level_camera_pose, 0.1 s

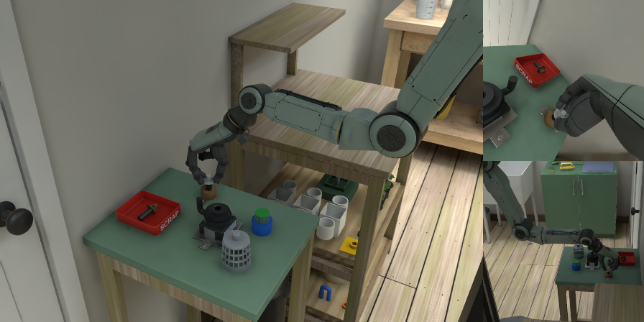R -84 710 1045, 0 100 0, -98 0 20, 21, tips 19 33 149, 32 72 151, 8 74 149, -13 50 71. Camera 772, 0 53 85, 100 -1 0
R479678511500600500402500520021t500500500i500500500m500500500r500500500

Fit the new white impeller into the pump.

R479672510500600500402500519006t502515496i498490497m500494498r500501498
